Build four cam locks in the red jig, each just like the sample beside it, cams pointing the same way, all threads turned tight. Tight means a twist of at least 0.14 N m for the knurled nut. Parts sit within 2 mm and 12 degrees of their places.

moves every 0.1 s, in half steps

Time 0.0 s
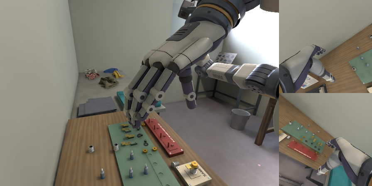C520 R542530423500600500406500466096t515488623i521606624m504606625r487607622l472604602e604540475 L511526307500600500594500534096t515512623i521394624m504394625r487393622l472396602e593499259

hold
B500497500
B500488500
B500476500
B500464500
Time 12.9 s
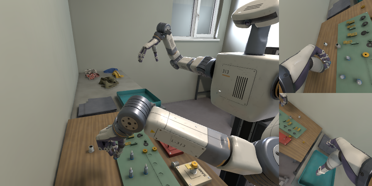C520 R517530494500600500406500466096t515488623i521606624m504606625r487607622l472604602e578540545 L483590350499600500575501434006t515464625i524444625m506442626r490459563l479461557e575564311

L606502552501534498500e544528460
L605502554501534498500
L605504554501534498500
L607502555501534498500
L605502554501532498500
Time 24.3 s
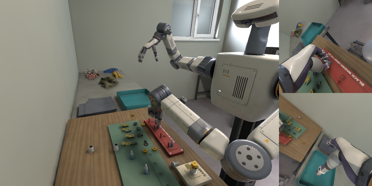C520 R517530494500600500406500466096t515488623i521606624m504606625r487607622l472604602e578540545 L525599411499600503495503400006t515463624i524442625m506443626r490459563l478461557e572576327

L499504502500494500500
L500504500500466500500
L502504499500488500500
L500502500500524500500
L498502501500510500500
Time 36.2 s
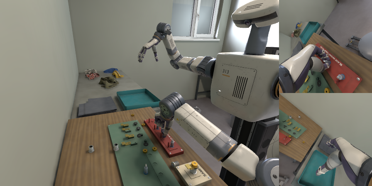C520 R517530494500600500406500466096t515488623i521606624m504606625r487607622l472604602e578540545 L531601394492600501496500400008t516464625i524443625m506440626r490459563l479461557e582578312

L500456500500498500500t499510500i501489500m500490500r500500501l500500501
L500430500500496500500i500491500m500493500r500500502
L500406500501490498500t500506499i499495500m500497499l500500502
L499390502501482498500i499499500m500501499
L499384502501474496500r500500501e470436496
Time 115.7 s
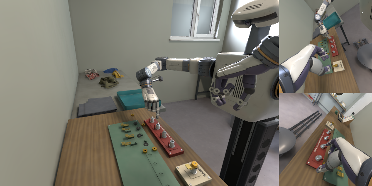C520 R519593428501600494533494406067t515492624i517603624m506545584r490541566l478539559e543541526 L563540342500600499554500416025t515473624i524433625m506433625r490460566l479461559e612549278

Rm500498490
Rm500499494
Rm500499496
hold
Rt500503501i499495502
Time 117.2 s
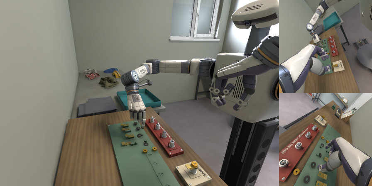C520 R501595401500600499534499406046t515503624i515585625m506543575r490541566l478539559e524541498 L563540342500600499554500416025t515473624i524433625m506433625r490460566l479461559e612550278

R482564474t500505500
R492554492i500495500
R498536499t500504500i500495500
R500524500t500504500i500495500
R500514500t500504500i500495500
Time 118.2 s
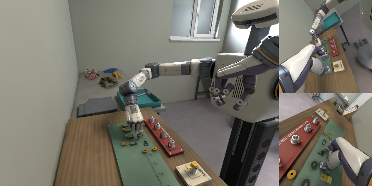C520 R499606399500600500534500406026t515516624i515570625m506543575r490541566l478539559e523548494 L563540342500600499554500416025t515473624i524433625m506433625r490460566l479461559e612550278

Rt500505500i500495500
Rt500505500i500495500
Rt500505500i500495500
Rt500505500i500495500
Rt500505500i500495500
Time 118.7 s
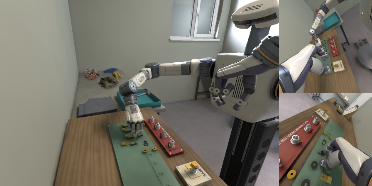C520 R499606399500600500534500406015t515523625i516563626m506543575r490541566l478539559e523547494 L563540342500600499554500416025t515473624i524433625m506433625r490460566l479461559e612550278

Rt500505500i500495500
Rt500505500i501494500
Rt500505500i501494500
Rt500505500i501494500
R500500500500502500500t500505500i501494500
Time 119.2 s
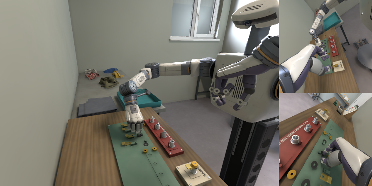C520 R499606399500600500534500406003t515531625i517555626m506543575r490541566l478539559e523547494 L563540342500600499554500416025t515473624i524433625m506433625r490460566l479461559e612550278

Rt499505500
Rt500506500
Rt500506500i500498500
Rt500506500
Rt500506500
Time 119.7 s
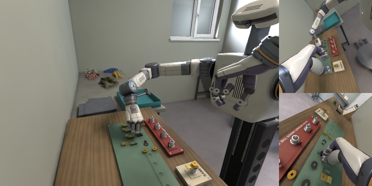C520 R499606399500600500533500406000t515538625i517550625m506543575r490541566l478539559e523547494 L563540342500600499554500416025t515473624i524433625m506433625r490460566l479461559e612550278

R501504498t500503499i500498499
R501508498t500505498i500497499m500500498r500500499l501500499
R499508498t500504499i500499500
R496506499t501506499i500499500m500500499
R494508498t502515495i502491496m500500499
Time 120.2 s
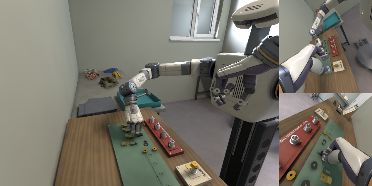C520 R499606399500600500533500406000t515539625i517550625m506543573r490541565l479539558e523548493 L563540342500600499554500416025t515473624i524433625m506433625r490460566l479461559e612550278

R494510498t503523491i504481491m500500497r500500497l500500498
R494512498t504530485i505473485
R494512500t504529486m500500497r500500497l501500497
R496506499m500500497r500500497
Rm500500497l501501498
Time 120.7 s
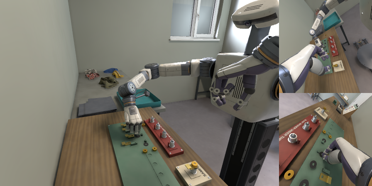C520 R498607398500600500533500406000t512542624i517549625m506543568r491540561l479539555e522548492 L563540342500600499554500416025t515473624i524433625m506433625r490460566l479461559e612550278

R500502500i505474486m500500497r500500497l500500498
R499494502m501500497l500500498
R499478502m501500497r499501497l500500498e499484502
R500460500t506525489i505476488m500500497l500501498e498474501
R501446498t504516493i503485493m500500497r500501497l500501498
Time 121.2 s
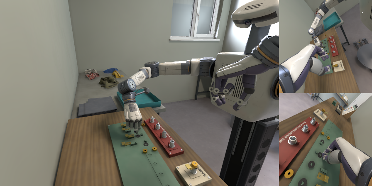C520 R497602398500600500533500406000t512542624i517549625m507544564r490541557l479540552e522546493 L563540342500600499554500416025t515473624i524433625m506433625r490460566l479461559e612549278

R500444500t503507497i502494498m500500497l500501498
R498450499t502501499i501500500m500502499r500501499l500501499
R500468500m500501502r499501501l500501501
R500484500i501498499m500500504r499500503l500500503
Rm500499504r500500503
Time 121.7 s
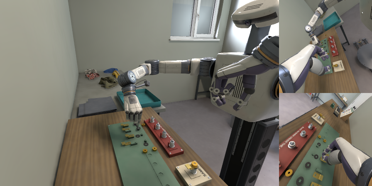C520 R497593398500600500533500406000t513540624i518551625m507544565r490542558l478541553e522542493 L563540342500600499554500416025t515473624i524433625m506433625r490460566l479461559e612549278

Rm500500503r500500503l501499502
Ri500498499m500500502r500500502
Rl501499501
Rm500500501
Rt501503499
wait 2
Rt501502499i500499500
Rt500491502i498512503m500500501
Rt500475503i498530503m500499503r500500502l500500501
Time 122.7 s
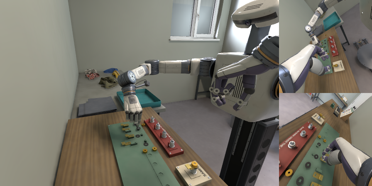C520 R497593398500600500533500406000t514536624i517558627m507544568r490541560l479540555e522542493 L563540342500600499554500416025t515473624i524433625m506433625r490460566l479461559e612549278

Rt501458502i498543500m500499505l500500502
Rt501456498i499539497m500500505r500501503l500499503
Rt501470496i499527495r500500502l501499503
Rr500500502
Rr500500502l500500502
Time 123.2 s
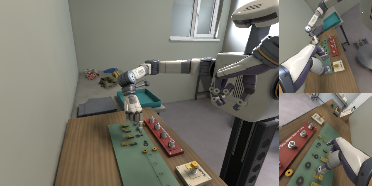C520 R497593398500600500533500406071t515488623i515606624m507544574r490541564l479539558e522542493 L563540342500600499554500416025t515473624i524433625m506433625r490460566l479461559e612549278

Rr500500502
R501496502500496500500t501510502i500490502r500499502
R500492506500492500500t501512502i500488502
R498492522500482500500t500513501i499486500
R496502545500468500500t500510497i500488493
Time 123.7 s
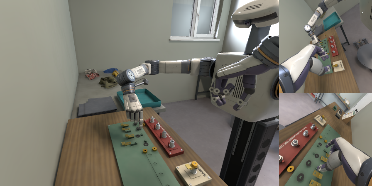C520 R497592401500600500541500409051t515501625i515591625m507544574r490541566l478539559e522542493 L563540342500600500554500416025t515473624i524433625m506433625r490460566l479461559e612549278

R493514569500458500500t500509492i500488487
R493524585500456500500t500511485i501489484e511508526
R492536589500460500500t500510485i501490489e513506528
R495550579500468500500t501511489i501490495
R497556555502480501500t501510495i501495499
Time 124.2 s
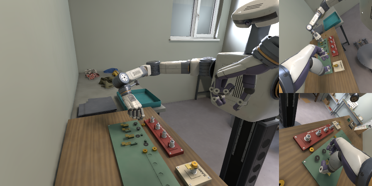C520 R496600421500600499568499427025t516518607i517572608m507544574r490541566l478539560e525545500 L563540342500600499554500416025t515473624i524433625m506433625r490460566l479461559e612549278

R498556531t500505498i500496499r500500499
R497544510t500502500i500497500r500499500
R499532502500500500500t500501500
R501520498
Ri500498499
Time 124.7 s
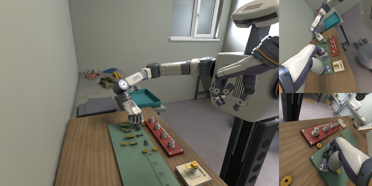C520 R496609423500600500570500428018t516523607i517569608m507544574r490540566l478539560e526549500 L563540342500600499554500416025t515473624i524433625m506433625r490460566l479461559e612549278

Rt501507498i501492497m500500498r500501498l501500498
Rt500502499i500498499m500500501r500501500l501500500
Rt501501500i500502501
Rr500500501l500500501
hold
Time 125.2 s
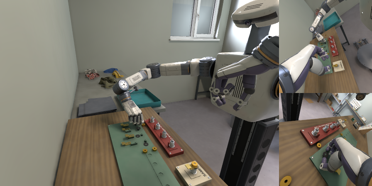C520 R496609423500600500570500428016t517525606i517568608m507544575r490540566l479539559e526549500 L563540342500600499554500416025t515473624i524433625m506433625r490460566l479461559e612549278

hold
R498502499t500505500i500495500
R499502498501500498500
R499504498i500495500
R501504498t500502500i501495500
R500504500t500497500i500499500
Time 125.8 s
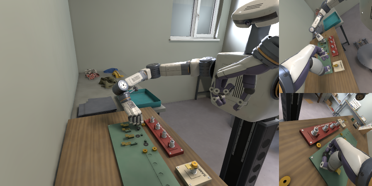C520 R495610423500600500570500428009t517529606i518563608m507544575r490540566l479539560e526549499 L563540342500600499554500416025t515473624i524433625m506433625r490460566l479461559e612549278

Rt500500499i501497498m500500498r500500499l500500499
Rt500502499m500500497r500500497l500500497
Rt500504499i500497499m500500497l501500497
Rm500500497r500500497
Ri500496499m500500497r500500497l501501498
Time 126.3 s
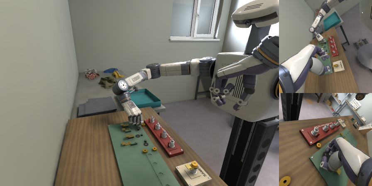C520 R495610423500600500570500428008t518530606i518563607m507544571r490540563l479539556e526549499 L563540342500600499554500416025t515473624i524433625m506433625r490460566l479461559e612549278

R500502500m500500497l500500498
R500500500m500500497r500500497l500500498
R500492500m500500497r500500497l500500498
R499478502
R500452500m500500497r500501498l500501499
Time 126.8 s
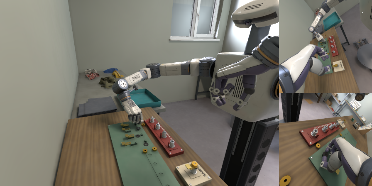C520 R495607423500600500570500428008t518530606i518563608m507544566r490540559l479540553e526549500 L563540342500600499554500416025t515473624i524433625m506433625r490460566l479461559e612549278

R503432497e498468506
R521426477
R541432455m500501500r499501499l500501499
R560458434
R569484422
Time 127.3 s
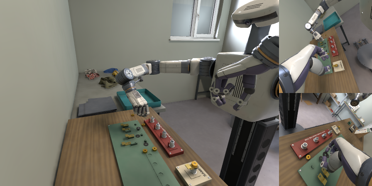C520 R504592413500600500570500428008t518530606i518563608m507545565r490542557l478541552e525543499 L563540342500600499554500416025t515473624i524433625m506433625r490460566l479461559e612549278

R577500417e485500465
R578502414e483494458
R577500416
R577500416
R577500416
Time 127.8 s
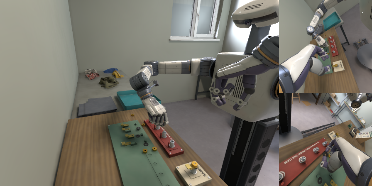C520 R524592392500600500570500428008t518530606i518563608m507545565r490542557l478541552e520543488 L563540342500600499554500416025t515473624i524433625m506433625r490460566l479461559e612549278

R575502417e484498438
R566514427e487502440
R553526442e492506448
R529532469e497516472
R511528489
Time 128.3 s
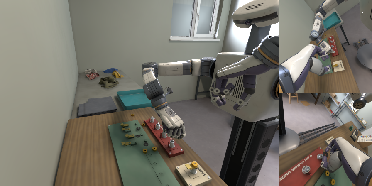C520 R537597378500600500570500428008t518530606i518563608m507545565r490542557l478541552e518544474 L563540342500600500554500416025t515473624i524433625m506433625r490460566l479461559e612549278

R500518500
R500508500499500502500
hold
hold
hold
hold
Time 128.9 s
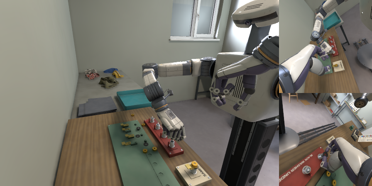C520 R537599378500600500570500428008t518530606i518563608m507545565r490542557l478541552e518545474 L563540342500600500554500416025t515473624i524433625m506433625r490460566l479461559e612549278

R499506502498500499500
R499512502
R500516500
R500514500500504500500
R502512499500520500500
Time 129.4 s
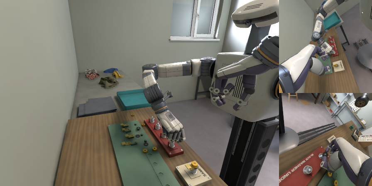C520 R537602378500600499569500428008t518530606i518563608m507545565r490542557l478541552e518547474 L563540342500600499554500416025t515473624i524433625m506433625r490460566l479461559e612549278

R504508501500530500500
R501504502500488500500
R497502503500446500500e496506468
R496504499500482500500
R495502495501540498500
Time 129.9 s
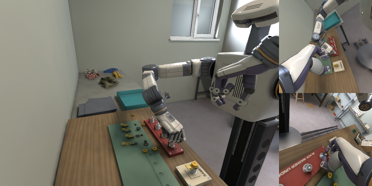C520 R537603378500600499574500433008t518531606i518563608m507545565r490542557l478541552e518547473 L563540342500600500554500416025t515473624i524433625m506433625r490460566l479461559e612549278

R501502498500514500500
R504500499498460499500
R502502499500486500500e499502489
R500502500501542498500
R498500506500516500500
